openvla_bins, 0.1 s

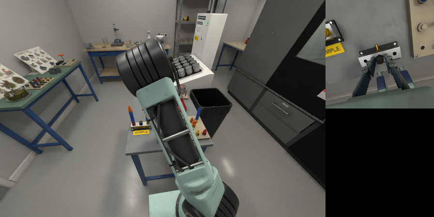R 35 169 749, 0 75 66, 99 -7 8, 31. Base. Camera 663, 0 -75 -67

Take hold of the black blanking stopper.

128 128 128 128 128 128 73 128 128 128
